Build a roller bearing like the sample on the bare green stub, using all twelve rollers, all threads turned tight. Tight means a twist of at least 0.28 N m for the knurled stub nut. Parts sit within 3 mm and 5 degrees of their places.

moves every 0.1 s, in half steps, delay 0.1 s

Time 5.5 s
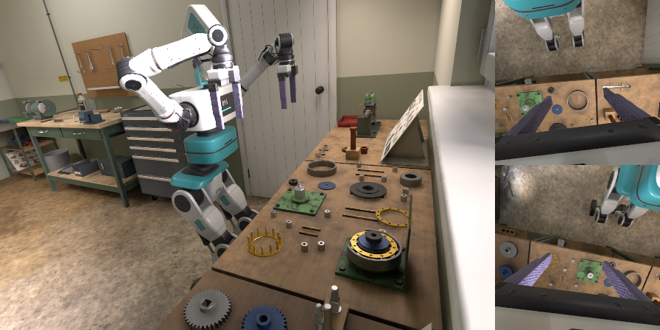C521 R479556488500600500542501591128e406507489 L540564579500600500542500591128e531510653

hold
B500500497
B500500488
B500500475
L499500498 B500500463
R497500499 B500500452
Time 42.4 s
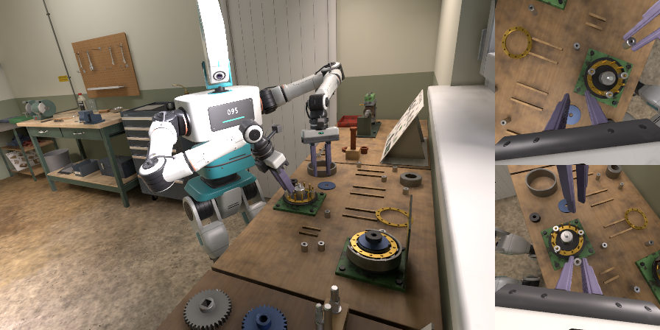C521 R523615477540589523551500414019e426576443 L560618502499599485400499500038e589536580

R522492608502502499500 L620518532510500497500e505520536
R517496581 L619518530508498498500e503516523
R512498554 L621518529508498498500
R505500527 L621516529508498498500
L619516530508500498500
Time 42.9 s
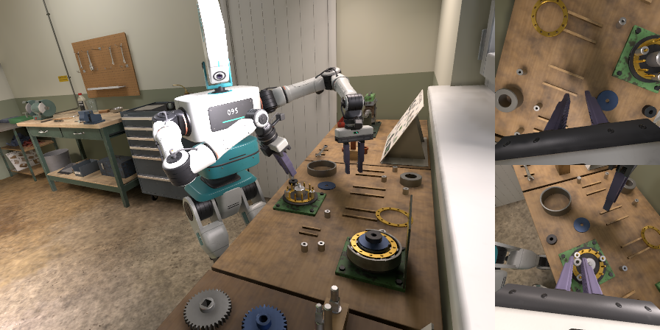C521 R528613502541588523549500413019e441575447 L593623510500600492400499499038e591542589

L613516527508500498500
L602514523508500498500
L576510517505500497500
L548506511503500496500
L524502503
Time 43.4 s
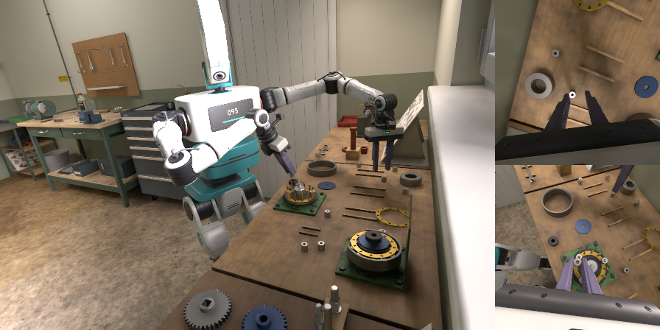C521 R529613503541588523550500413019e442575447 L621627517499600499400499498038e591546585

R500500500
hold
hold
hold
hold
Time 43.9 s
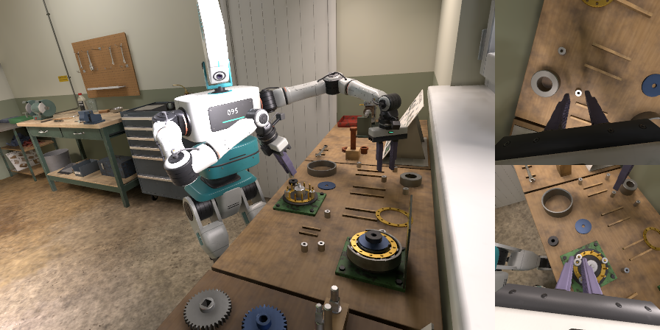C521 R529613503541588523550500413019e442575447 L624628518500600500400500498038e591546584

hold
R498518501 L498512501e500496496
R497534499500498500500 L496524502501498502500
R499534498 L496534502
R499528498 L499538503500500500500
R500528500 L500534504
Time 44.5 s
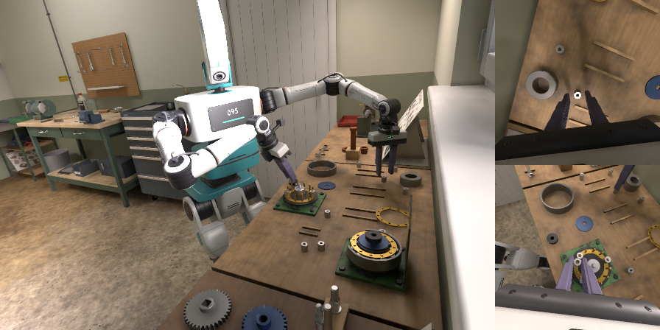C521 R528619503541588524550500414019e440578448 L623633518500600500400500497038e591547583

R500530500 L499526503
R500534500 L500514500
R500534500
R500520500
hold
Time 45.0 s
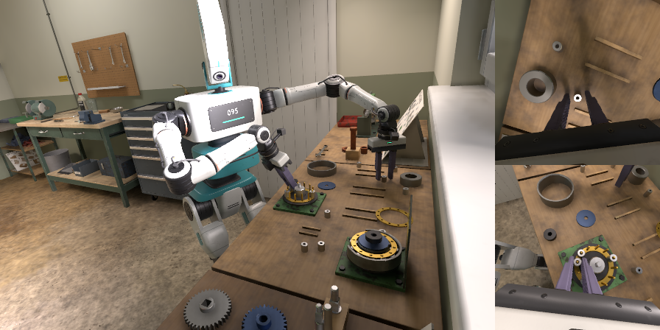C521 R528628503541588524550500414019e439583448 L623638518500600500400500498038e592549583

R500502500
R500502500500500500510 L500500500500500500462
R500502500500500500508
hold
hold
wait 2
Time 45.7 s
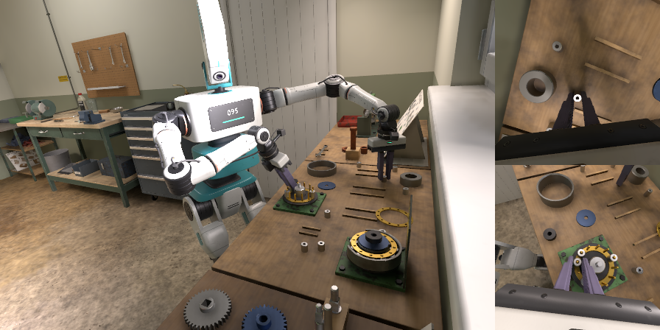C521 R528628503541588524550500414028e438583448 L623638518500600500400500498019e592549583

hold
hold
R500480500 L500480500
R500460496498502501500 L495456498
R500446469497510504500 L475438491
R498448436498522505511 L447434480
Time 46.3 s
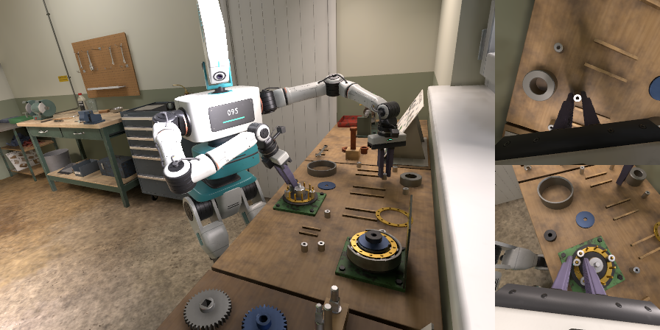C521 R528624503541588523550500413027e439581448 L623633518500600500400500498019e592547584

R496468401497536508500 L413450471
R495492377497546511500 L386470462e495474491
R496508367497548511500 L377482458e495476478
R496516367497548511500 L374484457501502502500e494476467
R495520369499548512500 L374484457e491476457
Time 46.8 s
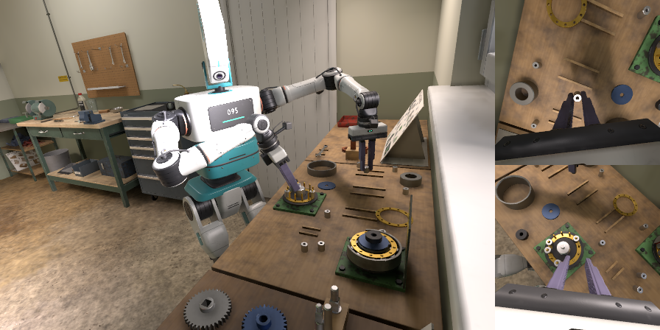C521 R527617476539592508518500402038e433574444 L599622510501600500400501498019e590540583

R496522371499548512500 L376482456e488474447
R495524369499546512500 L377484458e485474440
R496524371498546510500 L375484459e479474434
R497522382500544509500 L380484461e476476431
R497520395502538508500 L393484463499502503500e472478433
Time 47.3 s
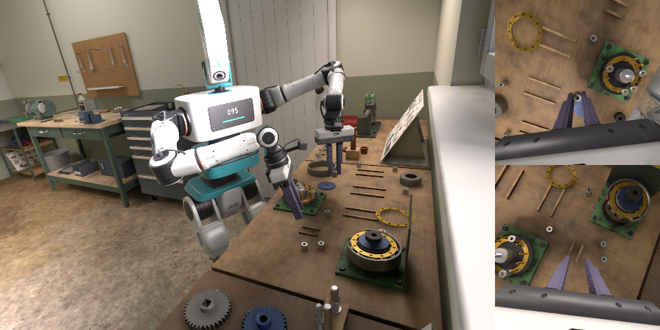C521 R526623441528596493474501403038e433572444 L565617499501600500400501498019e586533569

R499514420501528506500 L420488472
R500510448499518503500 L448494482
R501504477498510501500 L476498492
L493500499500500500500
L500500500
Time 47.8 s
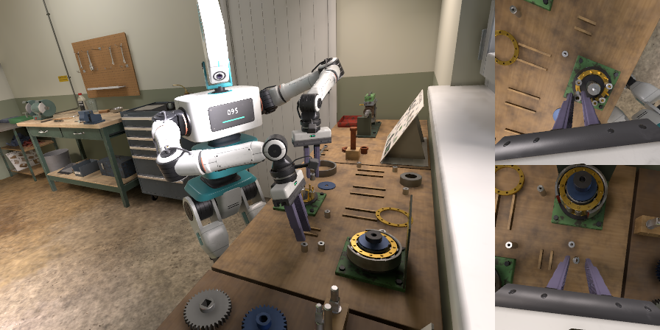C521 R525627422521597489452501412038e438570445 L546615493500600500400500499019e581529557

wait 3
R500500500
hold
hold
R499522503 L502518499500502500500
R498542505 L502534499
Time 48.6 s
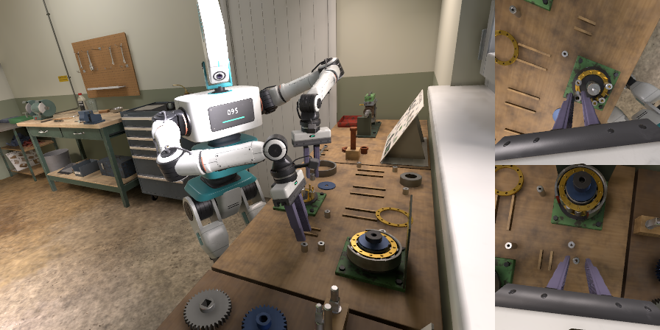C521 R525627422521597488452500412038e438570445 L546615492500600500400500499019e581529556

R500548504 L500536500
R501538502 L500526500
R499522503 L500526500
R500508500 L500530500
L502534499
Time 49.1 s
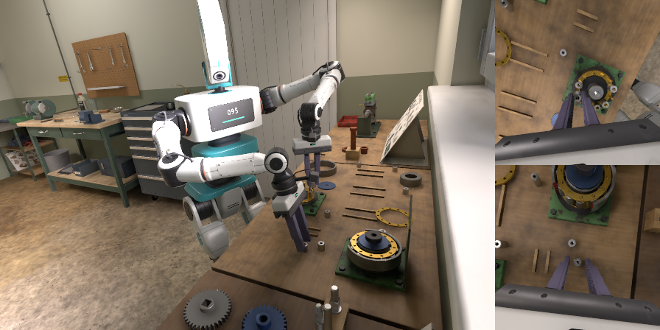C521 R525636423521597489452500412038e437575446 L546623493500600501400500500019e582533555

L502534499
L501522497
hold
hold
R500500500500500500462 L502500499500500500510
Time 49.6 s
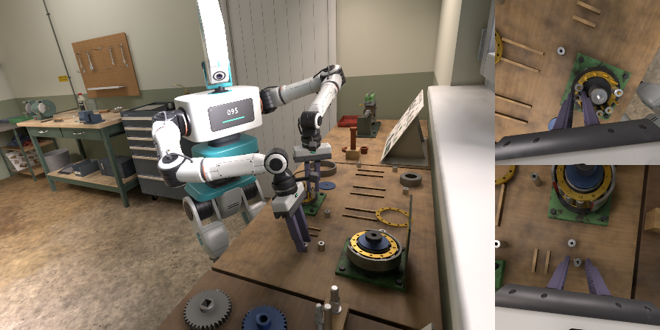C521 R525637423521597488452500412038e437575446 L546629493500600500400500500019e582536553

L502500499500500500508
hold
hold
L498500501
hold
hold
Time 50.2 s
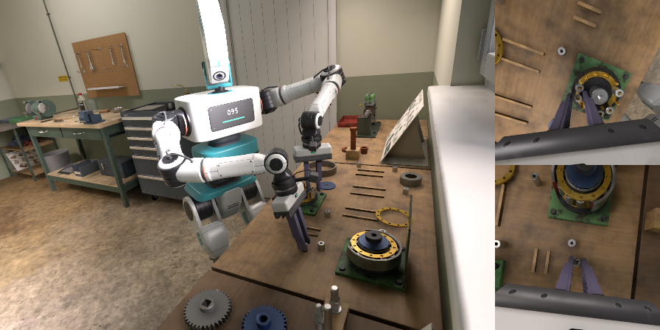C521 R525637423521597488452500412019e437575446 L546629492500600500400500500027e582536553

hold
R500482500 L500482500
R500460504 L502462499
R501440520 L515444499497498499500e500472522
R502432542 L538442499496496500511e504474534
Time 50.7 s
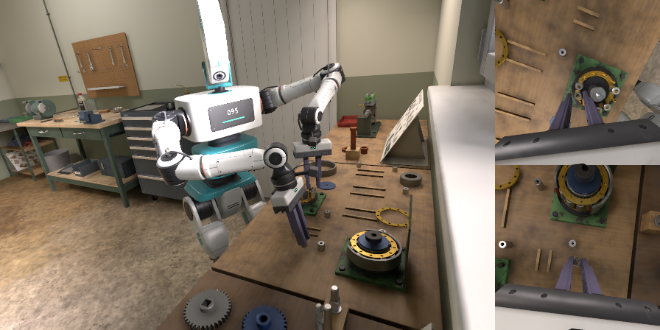C521 R525631424521597488452500412019e437573445 L547624492500600500400500500027e582535554

R504446577 L575466497496490500500
R505466605501502502500 L605498495493484499500
R507478618 L619516495491482500500
R506480621501502502500 L622516495490484498500
R505480622 L621514494489484497500
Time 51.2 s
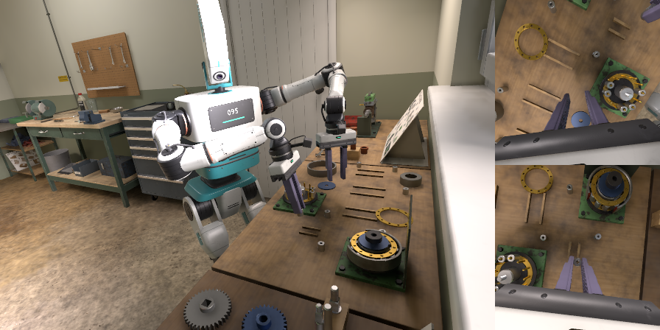C521 R526620448521597488451500413019e439569445 L571620491500600494401499488038e586535566

R505480619 L619514495489482497500
R506480612501502502500 L621516494489482497500e507514519
R504482599 L622516493489482497500e506518508
R502488573 L622514493491482496500e505522504
R503492548 L619514495491484496500e503522494
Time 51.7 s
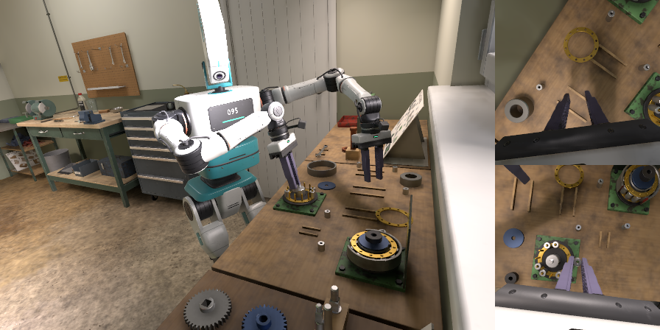C521 R528614478521597487450499414019e450568449 L604624489504599485404499472038e589541572

R501496524502500499500 L611512492490484494500
L599510491490486494500
L573508494494490497500
L547506496496494497500
L522502495498496496500
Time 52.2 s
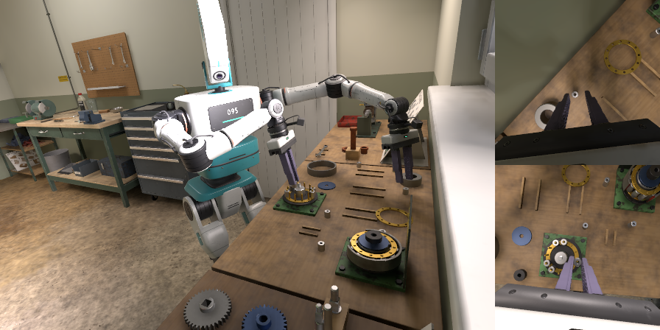C521 R528614482521597488450500414019e453568451 L629627488508597479408499461038e590547569

hold
hold
hold
hold
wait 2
R501518502 L497520504
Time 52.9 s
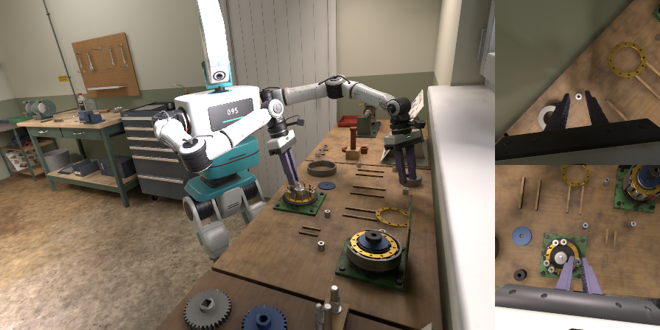C521 R528614482521597488450500414019e453568451 L631627488510597478409500460038e590548568

R499534503 L497542506
R498536501500502500500 L498550505
R500528500 L498540501
R500526500 L497522499
R499530498 L498508501
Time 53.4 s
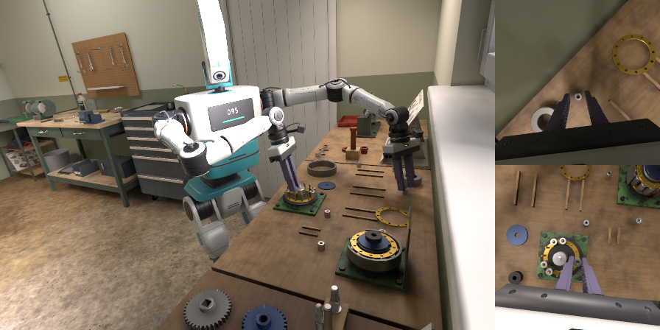C521 R528621482521597488449500414019e452571451 L631636488510597478409500459038e590552568

R500534500
R500532500
R500520500
hold
hold
